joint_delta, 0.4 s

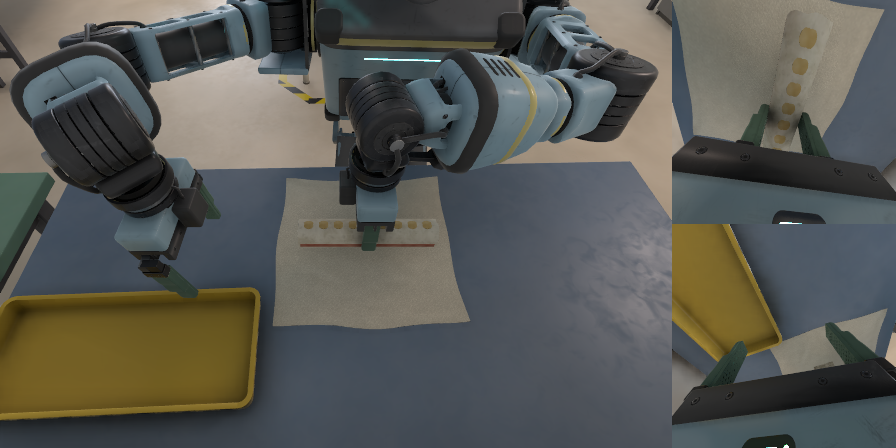R joints 133 47 -80 80 102 -105 -51, 572 -310 123, -5 14 -99, -100 5 6, 110. L joints 136 -2 -87 72 101 -96 -13, 509 -79 91, 0 0 -100, 100 4 0, 42. Torso joints 307. Base. Camera 840 -121 557, -59 -1 -81, -3 100 1

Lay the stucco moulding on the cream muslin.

R575444409446501516453500 L502500502500501498500489 B500500500
